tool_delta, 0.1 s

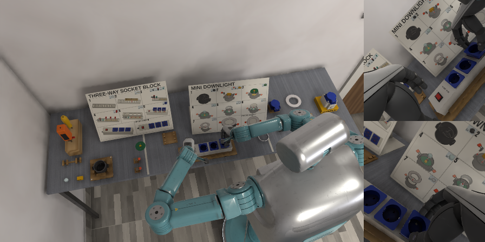R 164 1413 680, -15 97 -18, -15 16 98, 37, tips 16 20 125, 21 72 125, 4 73 125. L -18 1344 585, 0 100 0, 3 0 -100, 66, tips 15 -6 124, 21 -87 125, 4 -88 125. Base. Camera 1498, -4 87 49, 100 4 0

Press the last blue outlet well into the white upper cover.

R500501503500500500485t501514497i500492498m500497499 L500500500500500500499t500500500i500499500m500500500 B500500500
